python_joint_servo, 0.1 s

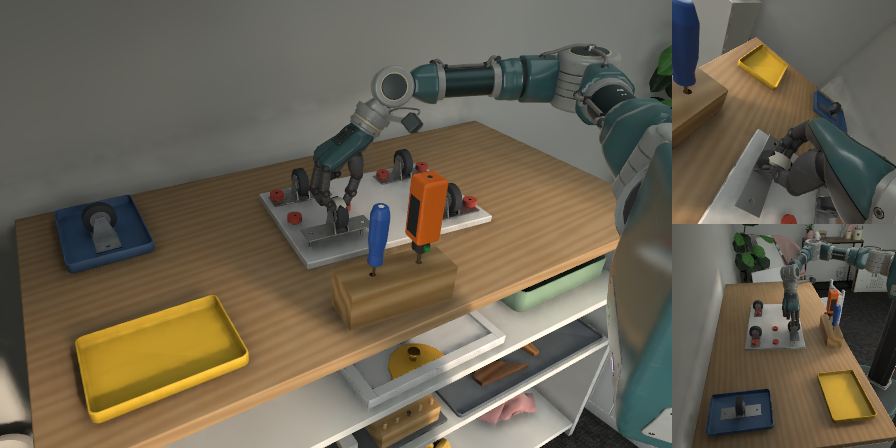R joints 101 77 -105 101 109 -53 -30, 516 -302 100, 0 -1 -100, 68 73 -1, 16, tips 15 32 124, 24 63 125, 7 63 125, -10 41 57, -22 41 52. Torso joints 609. Base. Camera 232 443 557, 30 -79 -54, -93 -37 3
arm.servo_j([1.764, 1.347, -1.831, 1.762, 1.900, -0.917, -0.526])
arm.gripper.move(0.016)
arm.move_thumb(0.015, 0.032, 0.124)
arm.move_index(0.024, 0.063, 0.125)
arm.move_middle(0.007, 0.063, 0.125)
arm.move_ring(-0.010, 0.041, 0.057)
arm.move_little(-0.022, 0.041, 0.052)
torso.move(0.609)
base.move(0.000, 0.000, 0.000)

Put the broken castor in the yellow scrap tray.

arm.servo_j([1.800, 1.345, -1.794, 1.760, 1.907, -0.983, -0.502])
arm.gripper.move(0.001)
arm.move_thumb(0.017, 0.049, 0.117)
arm.move_index(0.022, 0.055, 0.122)
arm.move_middle(0.006, 0.054, 0.122)
arm.move_ring(-0.011, 0.042, 0.056)
arm.move_little(-0.021, 0.041, 0.051)
